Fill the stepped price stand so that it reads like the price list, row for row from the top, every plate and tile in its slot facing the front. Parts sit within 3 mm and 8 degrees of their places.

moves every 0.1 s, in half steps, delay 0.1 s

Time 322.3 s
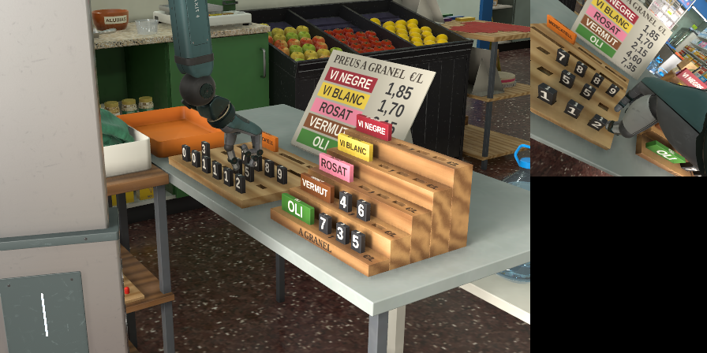C519 R487634655498599514589495546013t515527624i515567626m506543574e452498622

hold
hold
hold
hold
R499514502t500504500i501493499
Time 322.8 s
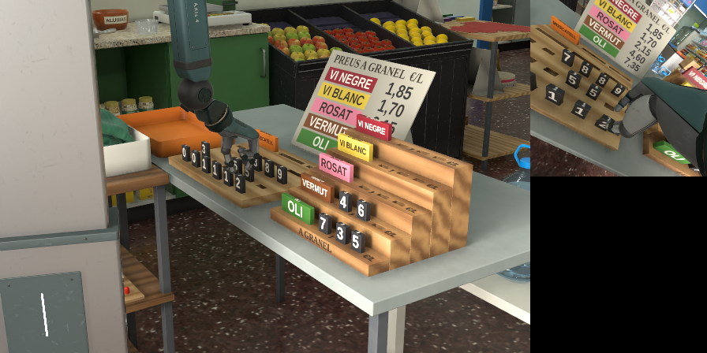C519 R485637657497599515589496546013t515527624i515567626m506543574e452500624

R497526503
R497528501t500504500i501494500
R498522499501500498500t500504500i500496500
R500514500t500504500i500496500
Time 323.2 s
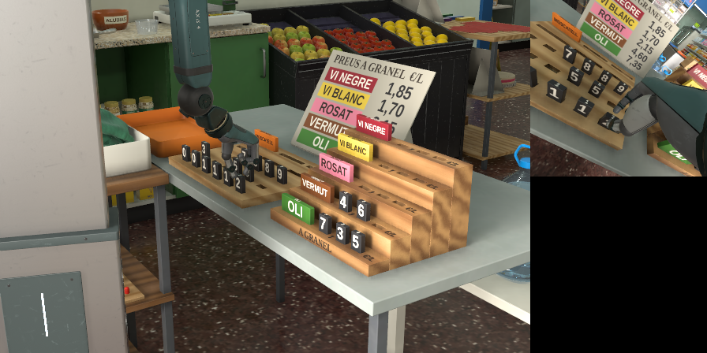C519 R485641658497599516589496546007t515531624i516561625m506543574e453503625

Ri500495500
Rt500504500i501495500
Rt500502499i500498499
Rt501506498i501495498m500500498
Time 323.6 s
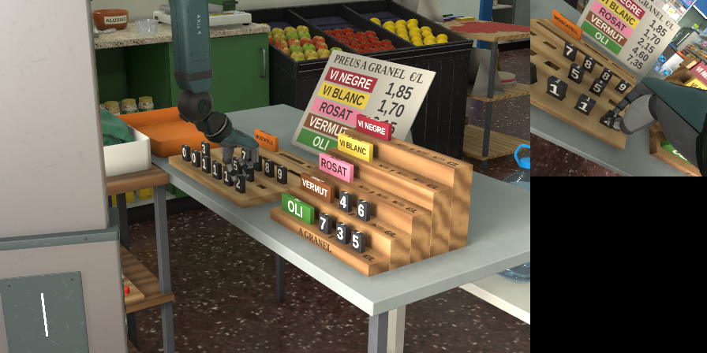C519 R485642658498599516588495546002t515533625i516558626m506544574e454505626

Rt501507497i501494497m501500497
R501498498t501508498i501493498
R503494493m500500497
R507492488498500499500m500500497
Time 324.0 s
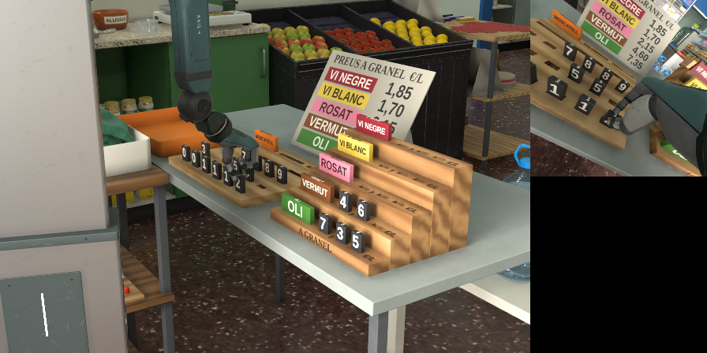C519 R485642658497599516588495546001t515534624i516557625m506544572e454505626

R508494486496500498500m500500497
R511496485496500498500
R511498485496500498500m500500497
R511500485
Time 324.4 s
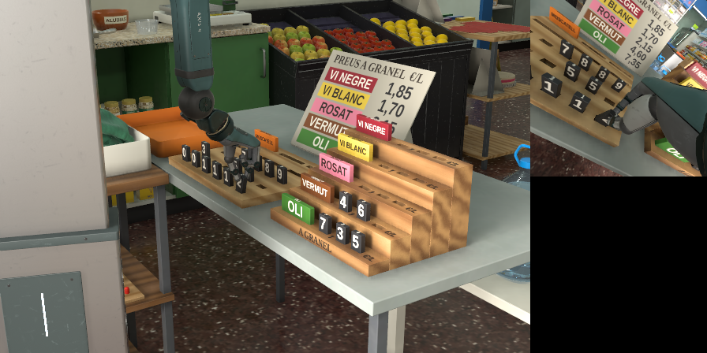C519 R487641655498599514588495546001t516535624i516557625m507544569e455504624

R506494490498500499500
R502486494m500500497
R504474495
R510464491498500499500
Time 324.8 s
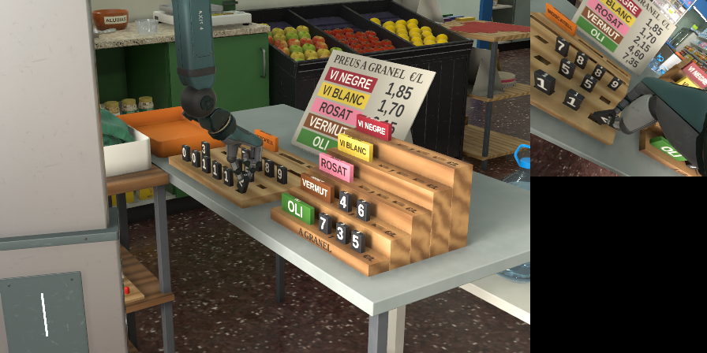C519 R488640653499599513588495546001t516535624i516557626m507544566e455502622

R525450482495500496500
R540442471493500495500
R556440458490500494500
R571444447486500492500
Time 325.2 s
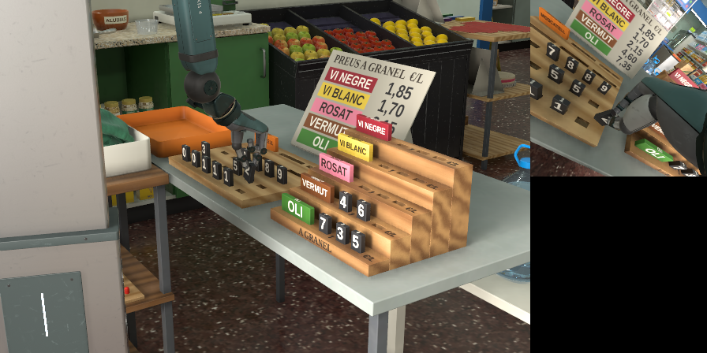C519 R493630649501599510588494546001t516535624i516557626m507544564e452494617

R581450440484500491500
R581456438486500492500
R584458437486500492500
R585460435487500490500
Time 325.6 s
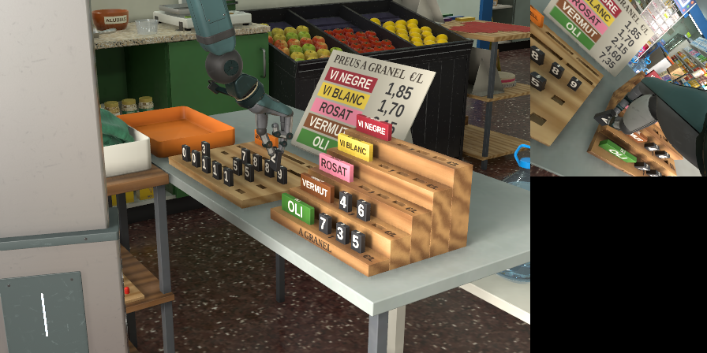C519 R506621639506600501588494547001t516535624i516557626m507544564e451487607

R585460435487500490500
R585460435487500490500
R585462435486500492500
R585468435486500492500
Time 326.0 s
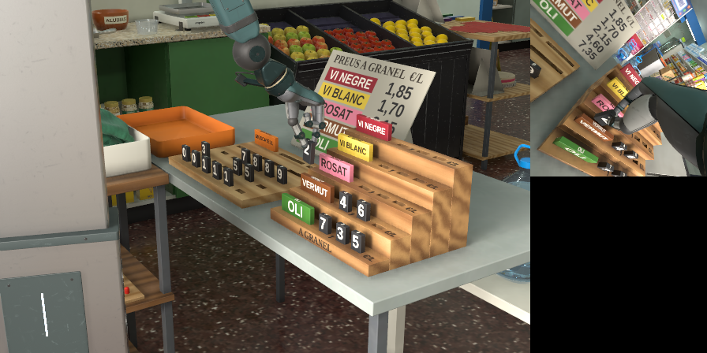C519 R526611625513599491588493547001t516535624i516557626m507544564e453485598

R587484436488500493500
R585502440489500491500
R570530455492500493500
R551550471495500496500
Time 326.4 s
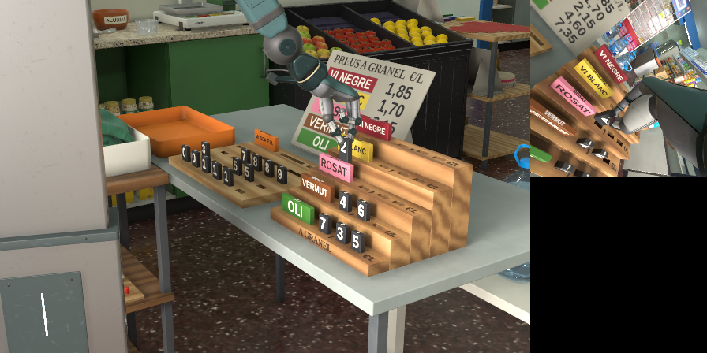C519 R543608612518597482587493548001t516535624i516557626m507544564e457489593

R527552487
R513540495499500497500
R504520500
R500506500
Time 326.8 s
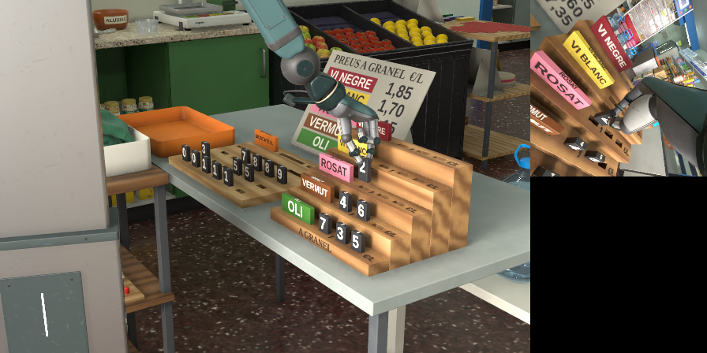C519 R551617608519596479587493548001t516535624i516557626m507544564e465497592

hold
Rt499506498m500501499
hold
R500500500
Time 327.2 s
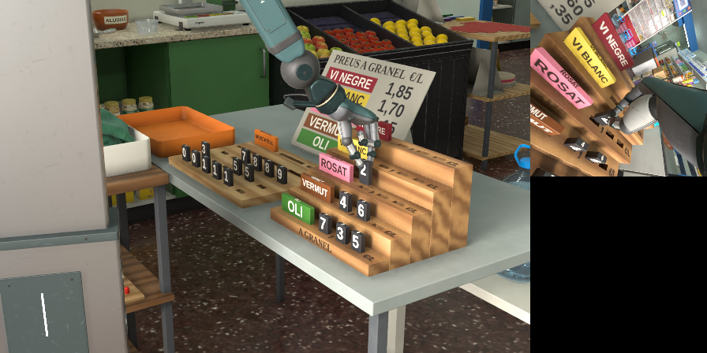C519 R551618608520596480587492548002t515535624i516557626m507545564e465498592

hold
hold
R500502500
R499508502497498501500t501507499
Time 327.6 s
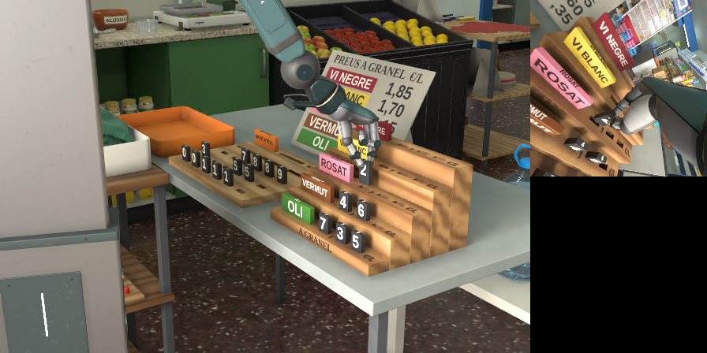C519 R551618608520596480587492548002t514535624i516557625m507545563e465498592

R500510504497496501500
R501512503
R500512500
R500512500
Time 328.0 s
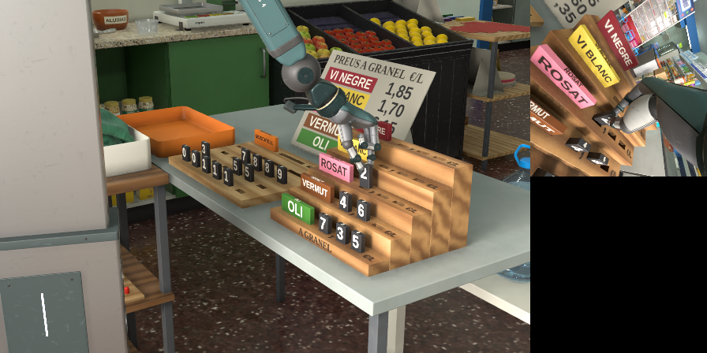C519 R551620609520596479586493550002t514535625i516557625m507545563e466500593

R500512500
R501516498
R503514497500500500500
R501510498t502508498i501492498
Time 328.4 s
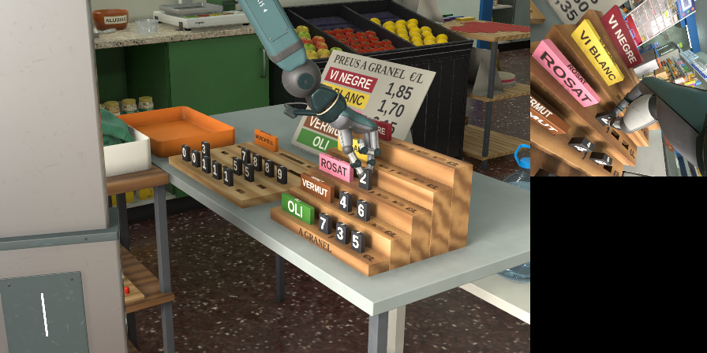C519 R551623608520596478587493550001t515535625i516557625m507545563e467501593

R498508499
R500504500
hold
hold
hold
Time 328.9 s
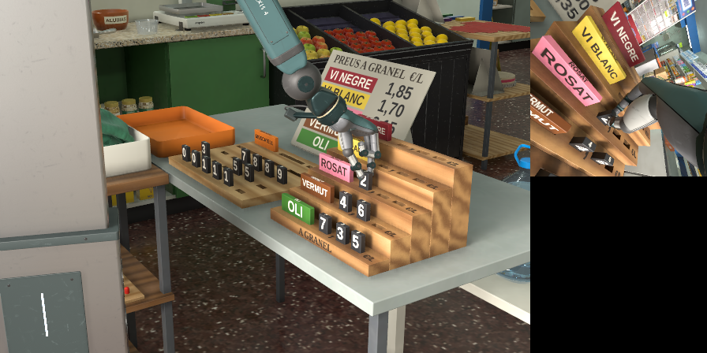C519 R551624608520596478587493550002t515535625i516557626m507545563e468502593

R498502499t501506498i501494498
Rt500502500i500498500
Rt500499500i500501500
R499498497t500496500i500503500
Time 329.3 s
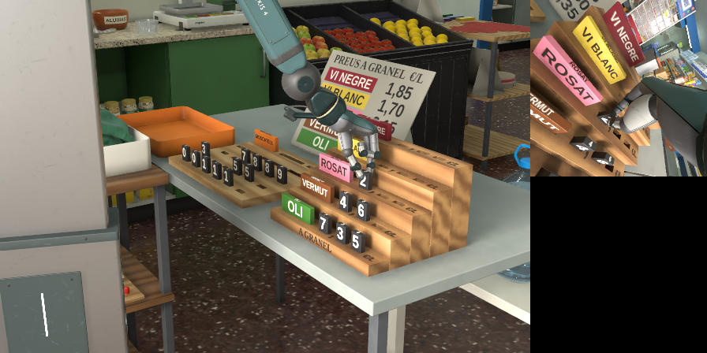C519 R551624608520596478587493550003t515534625i516558626m507545563e468502593

R497488497t500495499i499506499m500500501
R494472498t500491499i499510499m500501503
R488452502t500495500i499508500m500499506
R479436509502500501500i500504500m500499504
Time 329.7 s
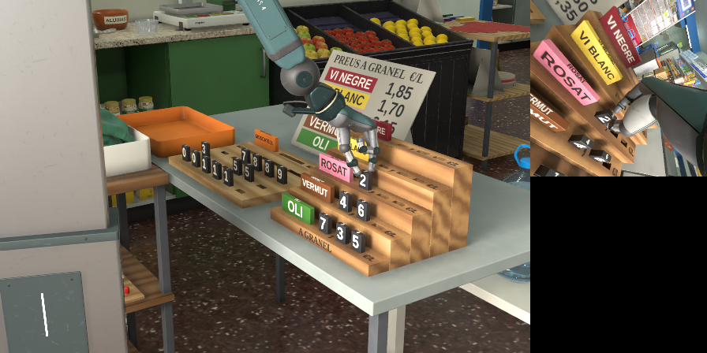C519 R550620608520596478587493550013t515528624i515565625m507545565e466500592

R460434525505500504500t500501500m500498507
R440442540509500506500
R427470557510500506500i500499500m499500505
R422496565512500507500
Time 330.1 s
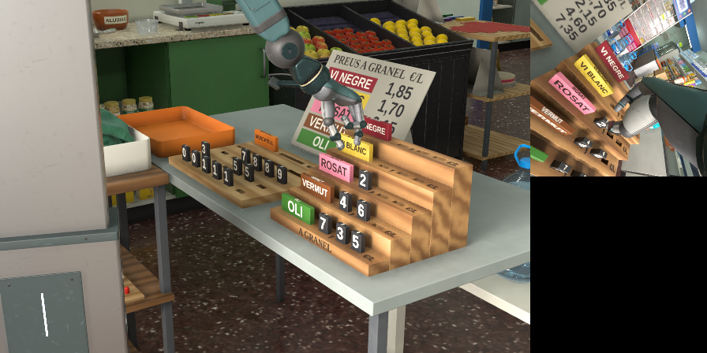C519 R541608614518597482587493549013t515527624i515567625m507543572e458489593

R420520569513500510500
R422528570513502510500m500500501
R422532570515502511500
R421534572515502511500
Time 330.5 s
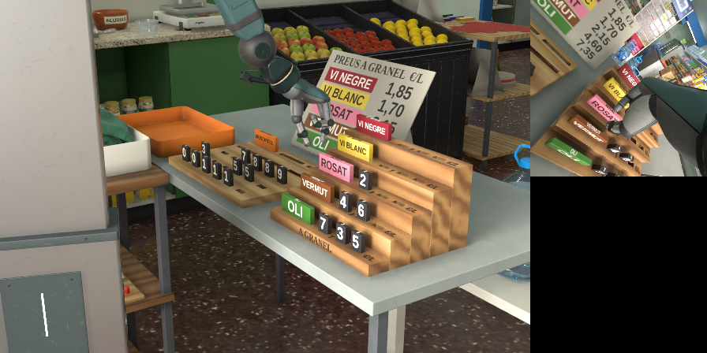C519 R524612628512599492587493548013t515527624i515567626m506543574e453485599

R421534572514500508500
R421534572514500508500
R419532571516500509500
R419534571515500511500
